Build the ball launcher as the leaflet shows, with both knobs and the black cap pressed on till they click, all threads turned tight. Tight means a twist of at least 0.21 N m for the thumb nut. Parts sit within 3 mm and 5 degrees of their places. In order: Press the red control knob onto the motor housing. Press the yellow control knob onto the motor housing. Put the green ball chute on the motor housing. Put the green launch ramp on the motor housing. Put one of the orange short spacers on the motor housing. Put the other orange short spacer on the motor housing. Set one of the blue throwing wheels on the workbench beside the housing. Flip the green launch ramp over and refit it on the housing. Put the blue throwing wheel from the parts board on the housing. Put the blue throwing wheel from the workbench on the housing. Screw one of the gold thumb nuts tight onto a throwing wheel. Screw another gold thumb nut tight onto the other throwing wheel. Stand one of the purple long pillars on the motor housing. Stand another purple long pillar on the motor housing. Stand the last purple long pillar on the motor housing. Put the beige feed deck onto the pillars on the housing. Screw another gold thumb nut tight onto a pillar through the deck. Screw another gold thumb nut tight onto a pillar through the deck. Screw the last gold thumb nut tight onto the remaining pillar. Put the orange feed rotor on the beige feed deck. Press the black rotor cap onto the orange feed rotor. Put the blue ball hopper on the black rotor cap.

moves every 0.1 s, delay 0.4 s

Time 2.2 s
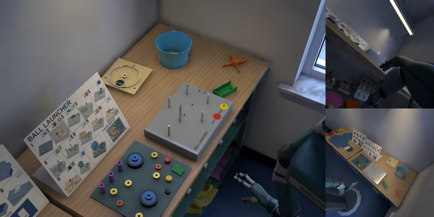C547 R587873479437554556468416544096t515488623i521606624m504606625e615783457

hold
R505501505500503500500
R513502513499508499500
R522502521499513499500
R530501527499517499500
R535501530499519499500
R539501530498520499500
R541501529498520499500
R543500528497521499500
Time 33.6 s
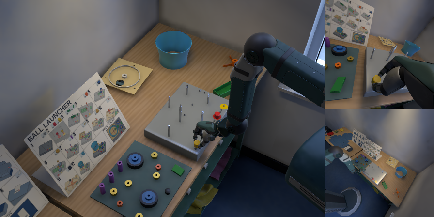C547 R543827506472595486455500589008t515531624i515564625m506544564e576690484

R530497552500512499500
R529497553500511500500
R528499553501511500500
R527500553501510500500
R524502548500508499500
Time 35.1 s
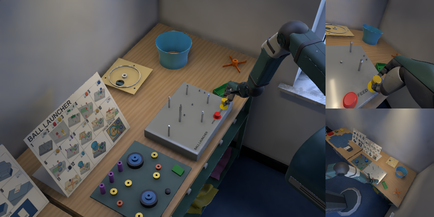C547 R574829564469595499497500600009t515531624i515564625m506545563e607697508

hold
R500500499
R501502497501500501500
R501503497502500501500
R501505497
R500505499
R500506500
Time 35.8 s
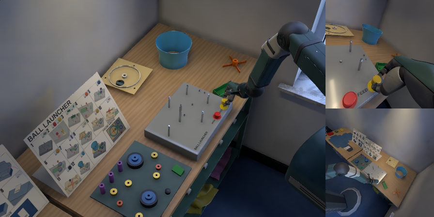C547 R575829564469595500497499600009t515531624i515564625m506545563e607697508

R500506500
R500500500
hold
hold
hold
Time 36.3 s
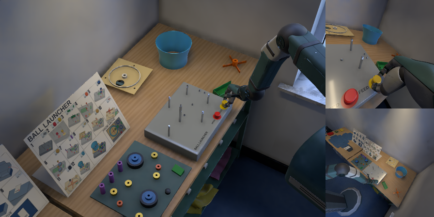C547 R575831563468595501497498600009t515531624i515564625m506545563e607700508

hold
hold
R500496500t502516495i502484495
R500493499t501510497i501490497m500500499
R500494500t501508498i501492498
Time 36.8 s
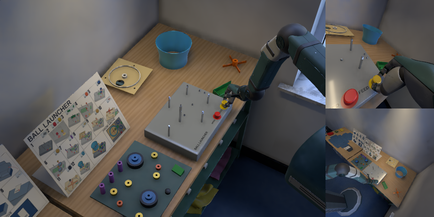C547 R575831563468595501497498600009t515531624i516564625m506545563e607700508

hold
hold
R500500500
hold
hold
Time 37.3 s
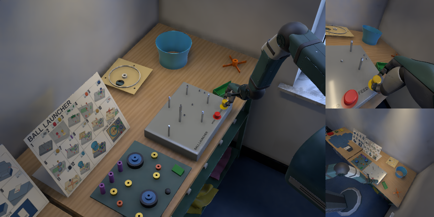C547 R575829563468595501497498600010t516530624i515564625m506545562e607698508

hold
R500502500
R500503501
R500505501
R500505500
R500505500
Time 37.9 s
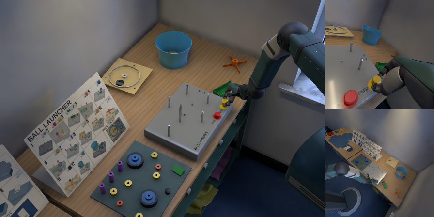C547 R575829563468595501497498600010t516530624i515564625m506545562e607698508

R500504500
R500505500
R500505500
R500505500
R501505500
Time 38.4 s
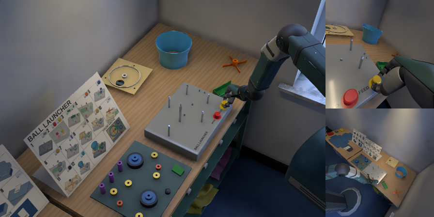C547 R575832563468595501497498600010t516530624i515564625m506545562e607700508

hold
R500500500t500510497i502490497m500500501
Rt500512497i502488497
hold
hold
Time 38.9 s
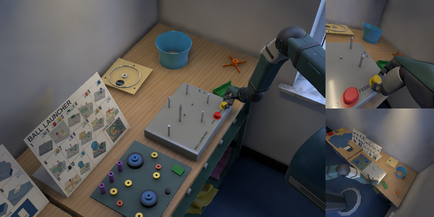C547 R575834563468595502497498600010t516530624i515564625m506545562e607702509

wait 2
R500502500t500509498i501490497
R500503500t500511497i502488496
R500505499t500514496i502486496
R501508499t501517495i503483495
R501509499500500500500t501520493i503481493
R500511500t501523492i503478491
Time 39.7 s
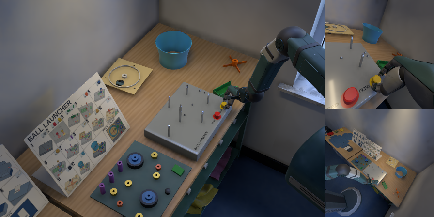C547 R575834563468595501497498600009t516530624i515564625m506545563e607702509

R500512500t502525490i504475490
R500513499t502528489i505473489
hold
R500512500500500500500
R500508500
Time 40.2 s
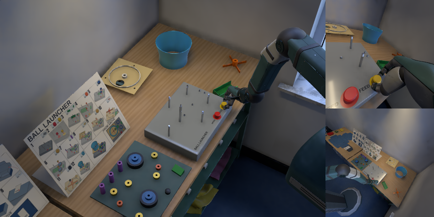C547 R575834564468595502498497600009t516531624i515563625m506545563e607703509

R500504500
R500501500
R500498500
R500497500
R500497500t502525491i503475490
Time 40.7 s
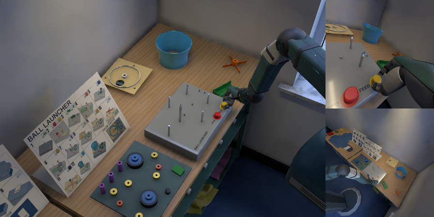C547 R575834563468595502498497600008t517531623i516564625m506545563e607703509

Rt502517495i502482494m500500499
R500500500t501512497i502488497
R500501500
hold
Ri502487496
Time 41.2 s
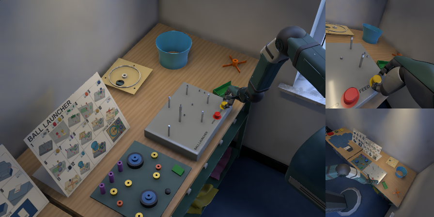C547 R575833563468595502498497600008t515531624i515564625m506545563e607702508

hold
hold
R500502500
R500504500
R501506500
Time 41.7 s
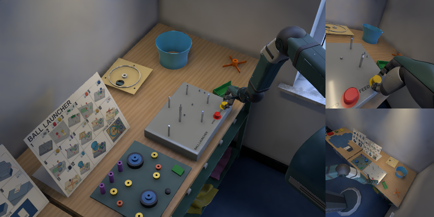C547 R575834563468595502498497600009t516531624i515564625m507545562e607702509

R501507500t501514496i502486496m500500501
R500511500t501517494i503484494
R500514500t501520493i504481493
R500516500t501523492i504478492
R500516500t501525491i503476490
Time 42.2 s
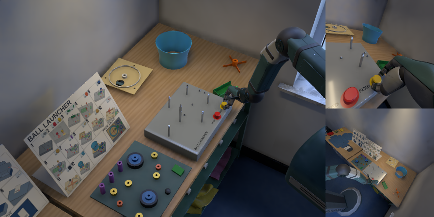C547 R575834563468595502498497600009t516530624i515564625m507545562e607703509

Rt501528489i503473488
R500515500i505473489
R501510500
R500504500
R500500500
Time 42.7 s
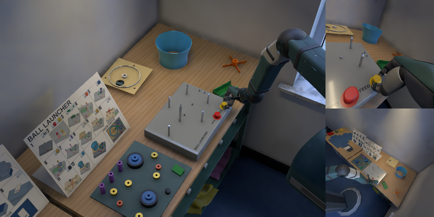C547 R575834563468595502498497600008t517531623i515563625m507545563e607704509

R500497500
R500496500
Rt505520493i500479492m500500499
Rt506513497i499486496
R500501500t506511497i499488496
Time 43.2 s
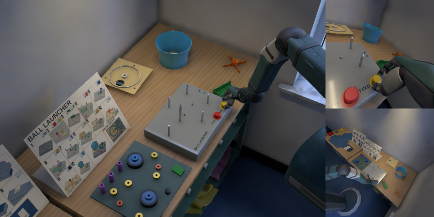C547 R575834563468595502498498600008t514532623i519564625m507545563e607703509

Rt503512497
R500501500
hold
hold
R500502500
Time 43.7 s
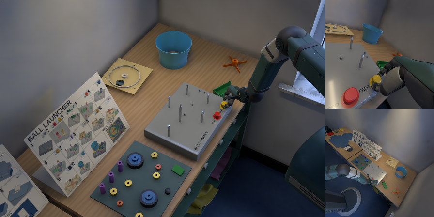C547 R575833563468595502498497600009t517531624i516564625m507545562e607702509

R500504500
R500506500t500513496m500500501
R500507500
R500511500t499516495i502485495
R500516500t499519494i503482494
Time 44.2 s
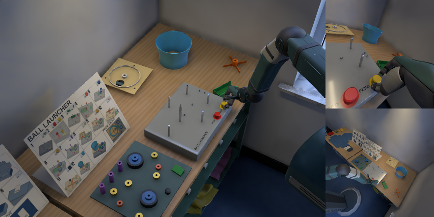C547 R575834563468595502498497600009t517530624i515564625m507545562e607702509

R500518500t500521493i503479493
Rt501524492i504477491
R500518500t501526490i505474489
Rt501527490i505473489
R501511500
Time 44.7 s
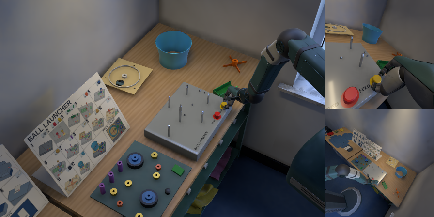C547 R575834563468595502498497600009t517531623i515564625m507545563e607704509

R501504500
R501500500
R501497500
R501496500
R500497500t502524491i505475490
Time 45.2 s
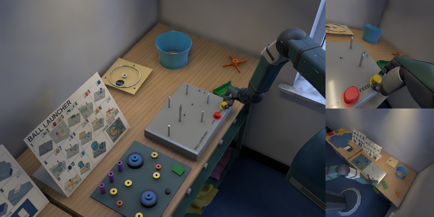C547 R575835563468595502498497600008t517532623i515564625m507545563e607704508

Rt501517495i503482494m500501499
R500501500t501511497i499487496
Rt505514496i496484494
Rt504513496i500488496
Rm500499501
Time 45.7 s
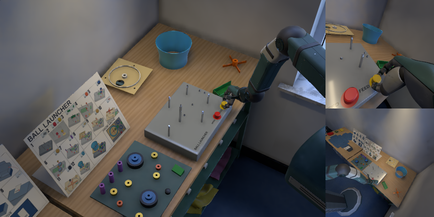C547 R575833563468595502498497600007t515532623i521564625m507545563e607702509

R500500500
Rt501509498i501491498
Rt500503499i500497499m500501499
Rt500499500i500501500m500501499
Rt500497500i500503500
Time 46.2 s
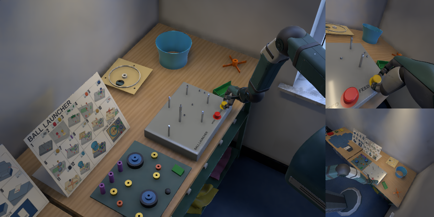C547 R575834563468595502498497600009t517531624i515564625m507545562e607702509

Rt500495500i500505500
Rt499491500i500508500m500499505
Ri500505500m500498507
Rt498495500m500500507
Rm500500506
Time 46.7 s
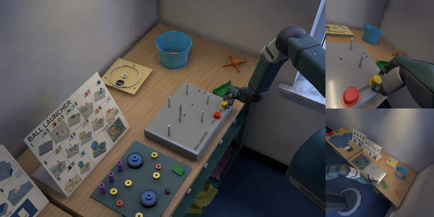C547 R575834563468595502498497600013t517528624i515567625m507546562e607702509

R500495500m500500505
R500490500m500499504
R499483501
R499480501
R499480501
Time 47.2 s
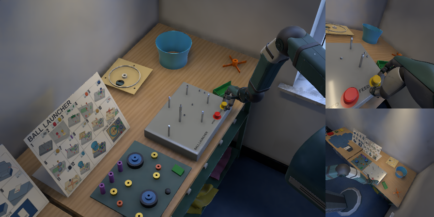C547 R575833563468595502498497600023t515520624i515573625m507545571e607702509

R499485500
R499492500
hold
hold
hold
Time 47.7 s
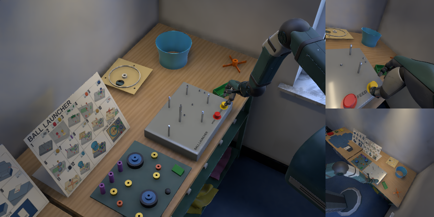C547 R574825564468595502498497600023t515520624i515573625m507544574e607694508

Rt500497501i500505501m499500505
Rt500487502i502515502m499502520
Rt500476501i506526501m498522543
Rt500473498i507525498m497554544
Rt500481497i506516497m501553529
Ri504507498m502539509
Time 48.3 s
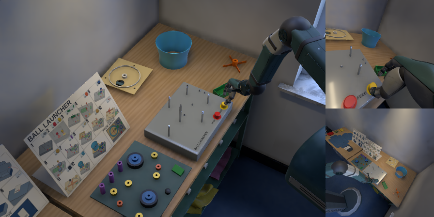C547 R574823564468595502498497600027t515518625i515576626m506543577e607692508

Rt500496499m503519500
Ri501503499m501509499
Rt500505501i500494501m500495499
R500500500500497498500t500511501i500488501m500488500
R499500500501494495500t500514501i500487500m500488500
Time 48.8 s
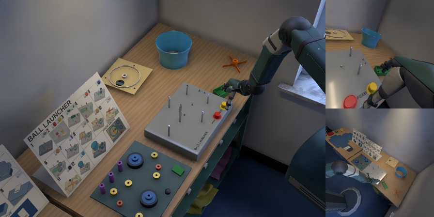C547 R574823564468595502498497600096t515489623i523604625m506600626e607692508

R499499500501491492500t500512500i500490499m500488500
R498499500502488490500t500511500i500489500m500488500
R498499500502485488500t500512500i500487500m500488500
R497499501502484487500t500504500i500497500m500499500
R498499501502485488500t501513499i500495500m500496499
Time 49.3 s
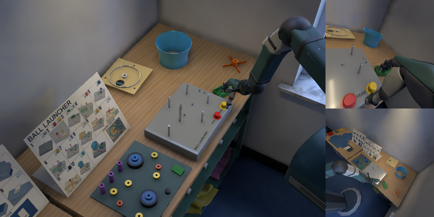C547 R574824564472596501492497600077t515501625i524592625m506593625e607692507

R498500500501486490500t500503500m500496500
R498501499501489492500t500503500
R499502500501492494500t500504500i500497500
R500505500t501515498i499492499m500494499
R500506500t500499500i500499500m500499500
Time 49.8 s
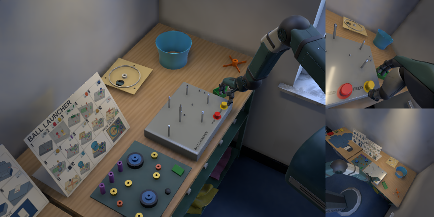C547 R574823564493600500467498594051t516515624i524581625m506582625e606691507

Ri500502500
R500502500
hold
hold
hold
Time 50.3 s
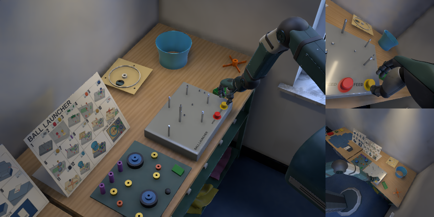C547 R574825564500600500458500591039t516522624i523575625m506576625e605692507

R499507500t500506500i500495500m500495500
R499513500500499499500
R499516500i500495500m500495500
R499514501t500504500i500495500m500495500
R500510500t500504500i500496500m500495500
R500506500t500504500i500495500m500495500
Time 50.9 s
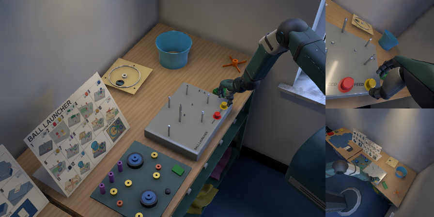C547 R574828564500600500458500591042t515518624i524575625m506575625e605693507

R500503500t500504500i500495500m500495500
Rt500504500i500495500m500495500
Rt500505500i500495500m500495500
Rt499500500i500495500m500495500
Ri500495500m500499500
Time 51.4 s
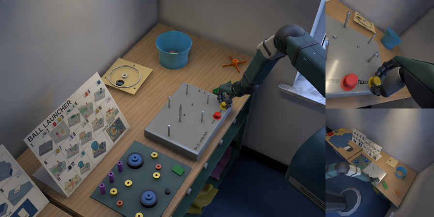C547 R574833564500600500457500590028t516525624i524568625m506567625e605699507

Rt500506498i500498499m500498499
Rt501516496i499497498m500496497
Rt502523493i499493497m500492496
Rt502522493i499491497m500491496
hold
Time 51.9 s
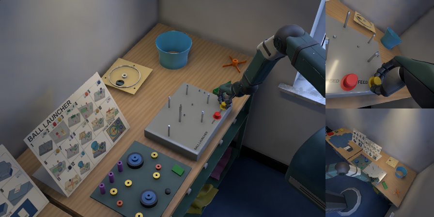C547 R574833564500600500457500590022t515525625i524562626m506562626e605700507

Rt502520494i498491497
hold
Rt503523492i498489497m499490496
R500501501t503528490i498487496m499488495
R500503501t503528489
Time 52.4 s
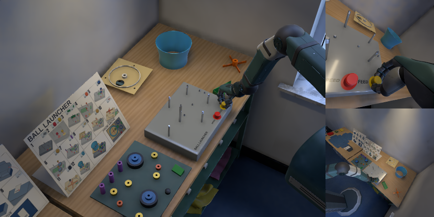C547 R574833564500600500457500590018t515529624i524562625m507562625e605700507

R500505500t504529489m499488495
R500506500
R500508500
R500510500
R500511500
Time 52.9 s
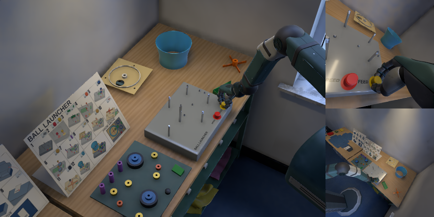C547 R574834564500600500457500590017t515529624i524561625m506561624e605700507

hold
R500510500
hold
R500506500
R500501500
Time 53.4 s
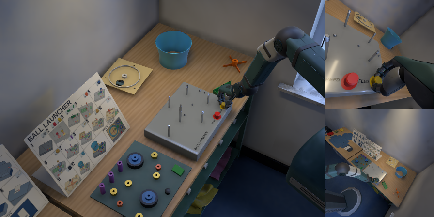C547 R574834564500600501457499590016t515529624i524561625m506560624e605701507

R500498500
R500496500
R500495500
R499494501t503528489i498487495m500488494
R499495501
R499496501
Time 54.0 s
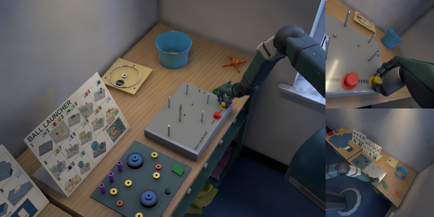C547 R574834564500600500457500590016t515529624i524561625m506560625e605700507

hold
R499496500
R499496500500500500500
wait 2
R500499499
hold
R500499499
hold
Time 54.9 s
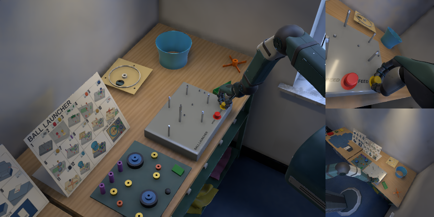C547 R574834564500600500457500590017t515529624i525561625m507561625e605700507

R500500500
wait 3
Rt503526490i497488496
R500498500t501513496i498494498m499494497
R499496500t500499500i501500500m500501500
Rt500498500i501502500m500502500
Rt500496500i501504500m501504500
R500497500t500492500i500511500m500511500
R500499500t500492500i499510500m500511500
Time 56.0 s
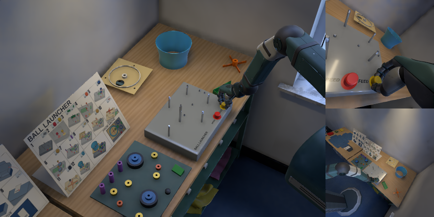C547 R574834564500600500457500590017t515529624i524562625m506561625e605700507

Rt500495500i499506500m500507500
Rt500499500i499502500
hold
Rt500501500
R499496499
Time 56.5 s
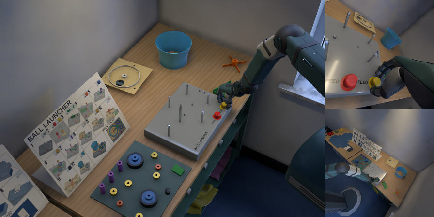C547 R574833564500600500457500590038t515520624i525572625m507573625e605699507

R498489497
R494482490500498500500
R488480482500496500500
R486483479500496500500
R487489482500496500500
R492495488
R496498494
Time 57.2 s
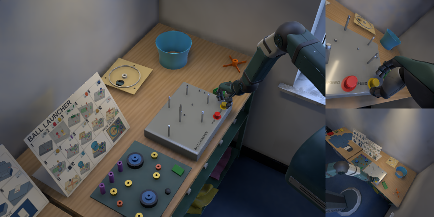C547 R573829562500600500456500590038t515520624i524573625m507573625e604695507

hold
hold
hold
B500500495
B500500482
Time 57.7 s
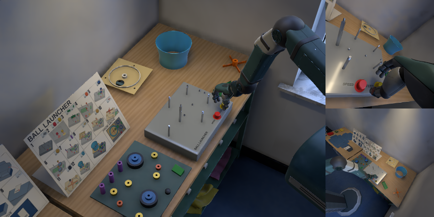C547 R568824555500600500452500587038t515520624i524573625m507573625e600689504

B500500464
R501500501 B500500448
B500500436
R501500501 B500500430
B500500430
B500500436
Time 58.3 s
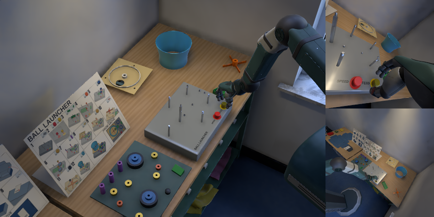C547 R574824558500600500456500590038t515520624i524573625m507573625e604689506

B500500447
B500500462
B500500480
R499500499 B506500494
R498500499 B520500500
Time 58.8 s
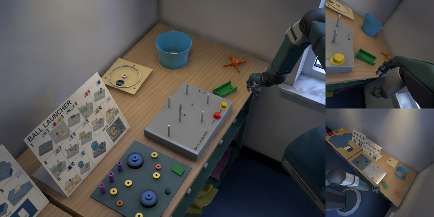C547 R609824573500600500478500597038t515520624i524573625m507573625e626689514

B537500501
B548500500
B551500500
B544500500
B531500500
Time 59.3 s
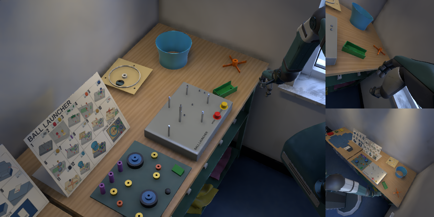C547 R619823577500600501485499599038t515520624i524573625m507573625e632689519

hold
hold
hold
R501499499
hold
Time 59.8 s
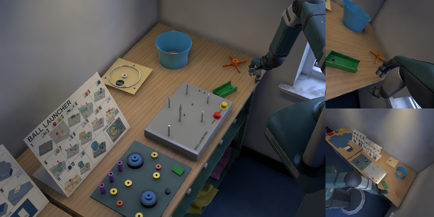C547 R611824599500600500485500599038t515520624i524573625m507573625e624689539

hold
hold
R499499499t500499500i500502500m500501500
R492500500500497499500t500487500i500514500m500513500
R483501501501493498500t500484500i500516500m500516500
